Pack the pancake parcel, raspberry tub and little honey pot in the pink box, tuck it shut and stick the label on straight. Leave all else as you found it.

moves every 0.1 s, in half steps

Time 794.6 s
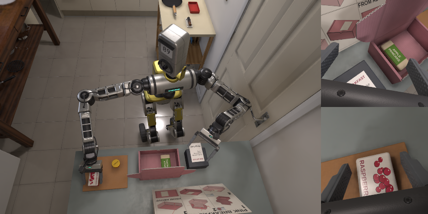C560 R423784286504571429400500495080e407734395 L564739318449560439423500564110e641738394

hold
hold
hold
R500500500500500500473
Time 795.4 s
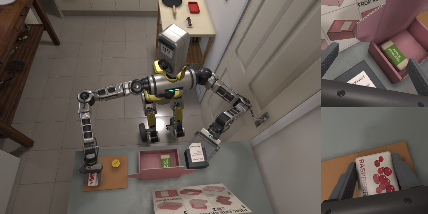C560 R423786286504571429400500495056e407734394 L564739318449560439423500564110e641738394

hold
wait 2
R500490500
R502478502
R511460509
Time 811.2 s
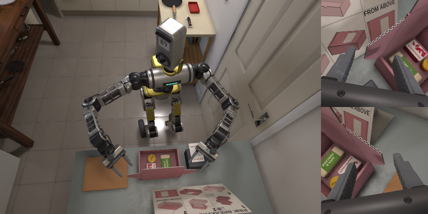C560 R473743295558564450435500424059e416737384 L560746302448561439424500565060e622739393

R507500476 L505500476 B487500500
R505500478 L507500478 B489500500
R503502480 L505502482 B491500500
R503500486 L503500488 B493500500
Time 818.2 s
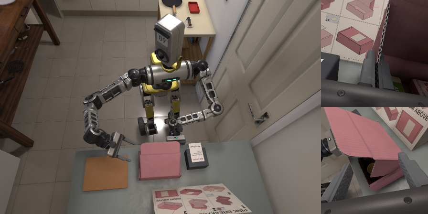C560 R480733316581557483475507403074e420734384 L542765317509498400400499491002e604755395

R540478464504458502500
R571490472504466502500
R595498483504476502503
R596510497500486502500
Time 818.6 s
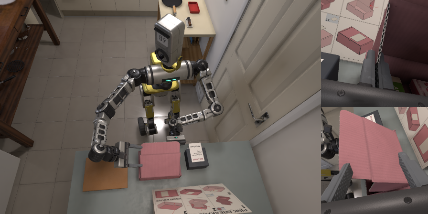C560 R494728310582557511506510401077e441727369 L542765317509498400400499491002e604755395

R583512510
R553516517496500500500
R527518523494500500500
R509524526494502500500
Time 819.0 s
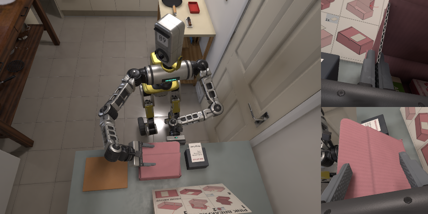C560 R507731313581557512509507401077e442731368 L542765317509498400400499491002e604755395

R499528526496502498500 L500500500
R497534524
R497542520500498500496
R499546512500498502500
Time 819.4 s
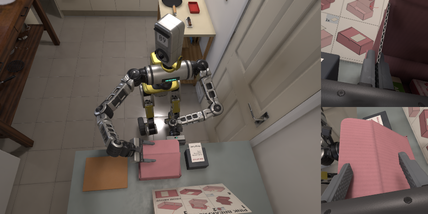C560 R507737318582556510509506401073e434737372 L542765318509497400400499491002e604755395

R498550500500500502491
R498548494498500502500
R499546490494500502491
R499540486488500503500
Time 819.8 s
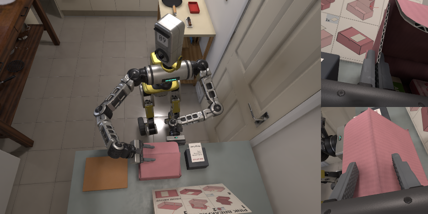C560 R507745318582556510509504400055e433740373 L542765317509497400400499491002e604755395

R499534484480500501496
R499526488474500499500
R499520490470500500500
R499516490472500501500
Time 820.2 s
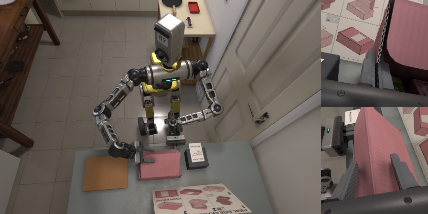C560 R507749316583556500509487401051e430743376 L542765317509498400400499491002e604755395

R499510490480500501500
R500508492488502501500
hold
L500500500
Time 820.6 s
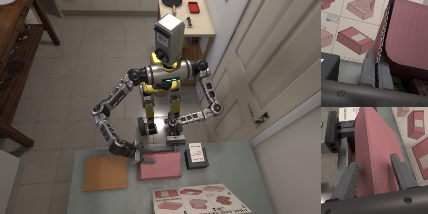C560 R507750315583556495509478403051e428744377 L542764317509498400400499491002e604755395

hold
L500500500500500500512
hold
hold
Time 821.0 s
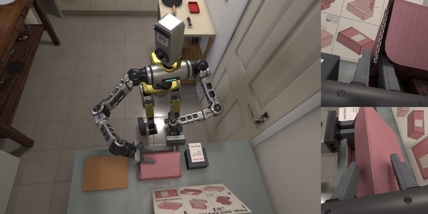C560 R507750315583556495509478403051e428744377 L542764317509498400400499491014e604755395

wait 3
L500502500
L499500520
L497498548
L494496566e510508505
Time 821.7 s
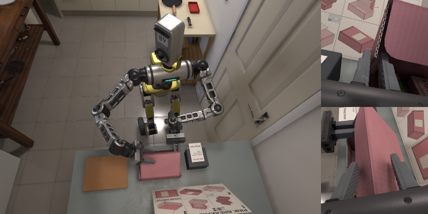C560 R507750315583556495509478403051e428744377 L542764322509498400400499491014e606756396

R500506496500500502494e498494500 L494494570e508504504
R498510498496500500500 L511490552e518500507
R498514502488500501492 L536486528e535492512
R497524510480502499500 L549484513e547488518
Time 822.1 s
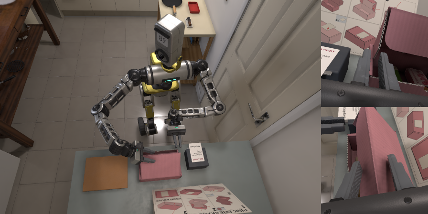C560 R507751316583555493509475404042e427744378 L544762334509498400400499491014e610756397

R497532518472502499496 L551484509498500500500e549484519
R497538518468500498500 L534488506
R497538516464500498496 L514494503
R497538512464500498500
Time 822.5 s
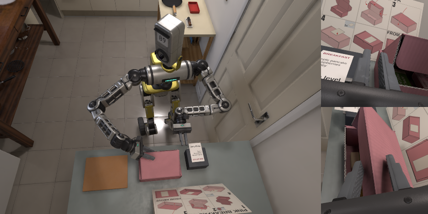C560 R507756319584551482507455411038e419747387 L551760335509497400400499491014e618753400

R497536510464500500511
R498530508472500499500 L500502498
R498524508482500499514
R499518510500500500500
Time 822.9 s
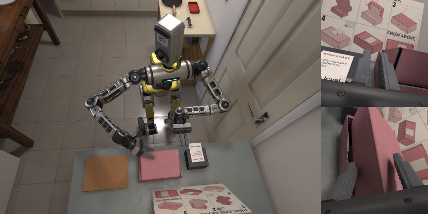C560 R506763322585544471507436423059e414749393 L552760335509497400400499491014e617753400

R499512510518500503508
R499508512530500504500
R497504512534500504507
R499502514538500504500 L500500500
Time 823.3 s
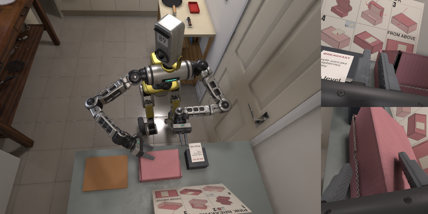C560 R506765324584549477508447415075e415748392 L552760335509497400400499491014e617753400

R499500512538500504504
R499502512538500504500
R499504512538500504500
R499512512536500504500
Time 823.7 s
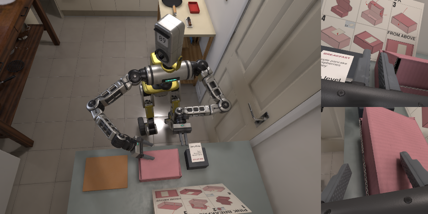C560 R506764327583555493508475403080e418748388 L552760335509497400400499491014e617753400

R499522512530500504500
R499530510524500503500
R500532508518500501500
R500526504510500501500
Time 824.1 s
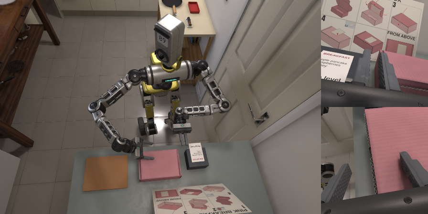C560 R506769329582557503508494401080e420749386 L552760335509497400400499491014e617753400

R500518500506500502500
R500512500
hold
hold
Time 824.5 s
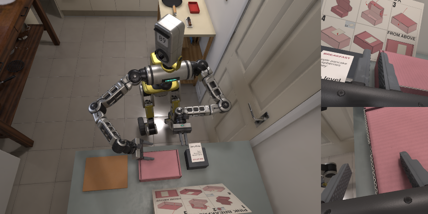C560 R506772329582557505508496400079e421750386 L552760335509497400400499491014e617753400

hold
R500488500 L506502502505498510508
R498472500 L514502503511496521516
R488452501 L522502505516494535500
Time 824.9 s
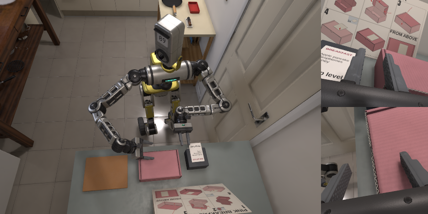C560 R505768329582557505509497400079e421749385 L554760336511504401401489488030e618754401

R472442501 L526502507520492545509
R446444505 L526504509523490551500e517514515
R424454508 L527504511521490551508e519512517
R406462509 L527504511521490549500e519512519
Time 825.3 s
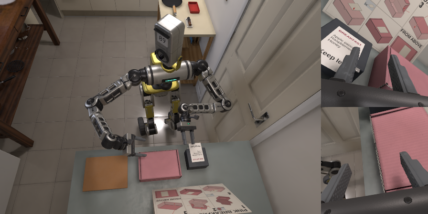C560 R492757330582557505508496400079e416744389 L560761338513524404413456477047e622758405

R400468509 L527504511523492549508
R400470509 L524504509523492551500
R408474509 L524502509521490551508
R432480506 L525502511521490549500
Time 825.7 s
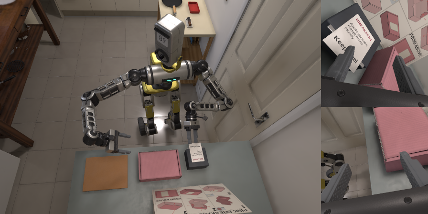C560 R472751332582557505508496400079e410740396 L565761340506543410437432463063e626761410

R456488504 L523502511523492549509e521508523
R478494501 L523502511523492551500e521506523
L523500511521490551508
L523500511521490549500
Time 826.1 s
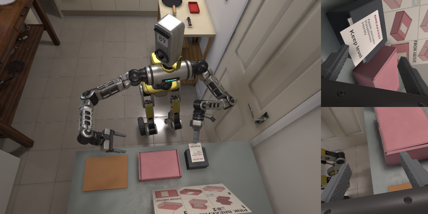C560 R467749333582557505508496400079e409740398 L570761342493557418468421448080e630764415

R502500500 L522498509523492549508
L521498511523492549500
L521500511521490547500
L517500509516492539500
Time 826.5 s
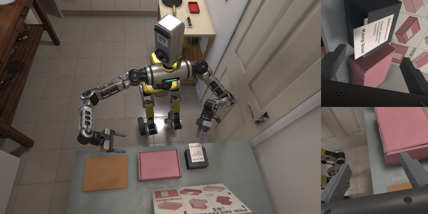C560 R468749333582557505508496400079e409739398 L574761345476564427500425434088e633767421

L512498505512496529500
L504498502507498516500
hold
L500500500
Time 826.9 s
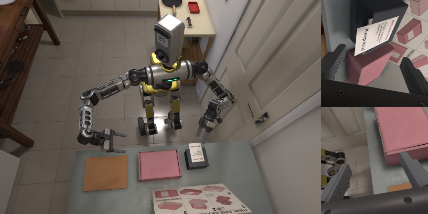C560 R468749333582557505508496400079e409739398 L575761345470564430508428431088e634768423

Le504494502
hold
hold
L500506494
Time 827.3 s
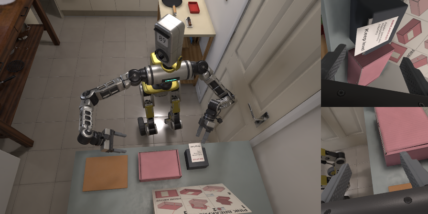C560 R468749333582557505509496400079e409739398 L575761345470564429508428431088e635768423

L497512488
L493520478
L491524472
L488526471
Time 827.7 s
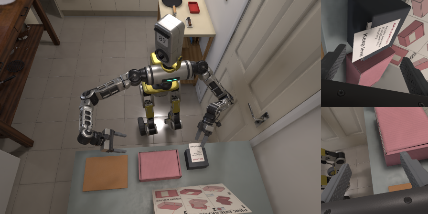C560 R468749333582557505508496400079e409739398 L574765340470564429508428431088e633769422

L489524473
L491518480
L495512486
hold
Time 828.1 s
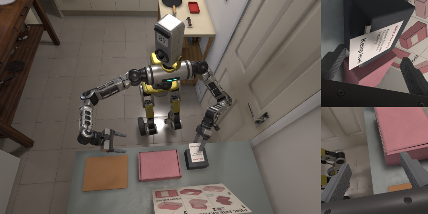C560 R468749333582557505508496400079e409739398 L572769336470564429508428431088e630771420

hold
hold
L500500500500500500471
hold
hold
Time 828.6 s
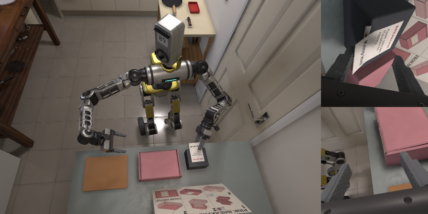C560 R468749333582557505508496400079e409739398 L572769336470564429508428431062e630771420

hold
L500500500500500500470
hold
hold
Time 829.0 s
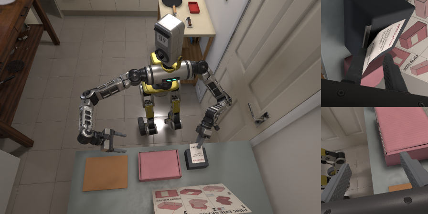C560 R468749333582557505508496400079e409739398 L572769336470564429508428431029e630771420

hold
hold
L500500500500500500471
hold
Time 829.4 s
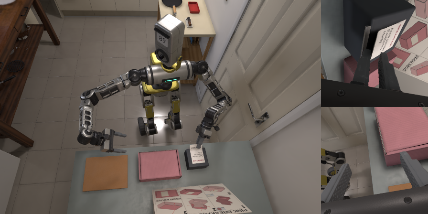C560 R468749333582557505508496400079e409739398 L572769336470565430508428431001e630771420

hold
L500500500
hold
hold
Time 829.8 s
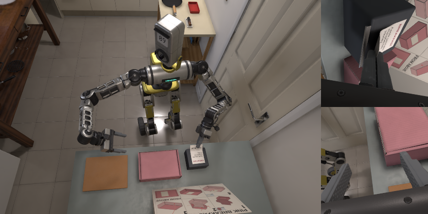C560 R468749333582557505508496400079e409739398 L572769336470564429508428431000e630771420

L500490500
L500480500
L500464500
L500448498
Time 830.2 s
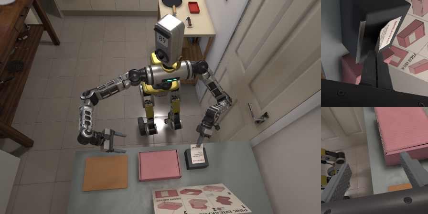C560 R468749333582557505508496400079e409739398 L572765336470564429508428431000e630769418

L501440490
L499438484
L489442477
L472452469e476462457
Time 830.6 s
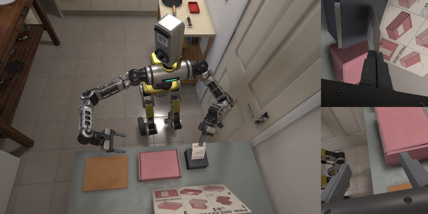C560 R468749333582557505508496400079e409739398 L572753334470564429508428431000e627762411

L448470467
L426486468
L414496470500502500500
L412500471
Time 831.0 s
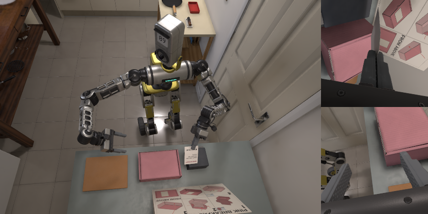C560 R468749333582557505508496400079e409740398 L557748326470565430508429430000e616757401

L410500469
L410500469e434482467
L410500469e436476471
L410500471
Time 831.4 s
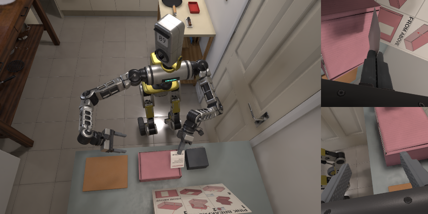C560 R468749333582557505508496400079e409739398 L538748319470565430507428430000e602753393

L412500471
L418502472
L435512479498502500500
L453522490
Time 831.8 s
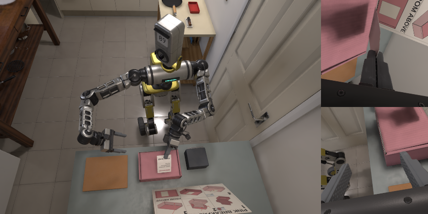C560 R468749333582557505508496400079e409739398 L522748314470565430507428430000e587749390

L476532503
L489538515
L497540522
L497540524e517526509
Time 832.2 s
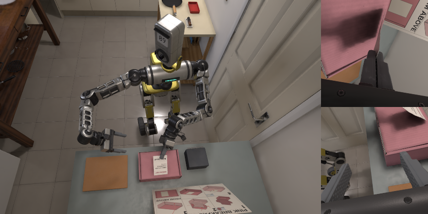C560 R468749333582557505508496400079e409739398 L517756316469564430507428431000e586754391

L499538522
L499538516
L499530510
L500520506
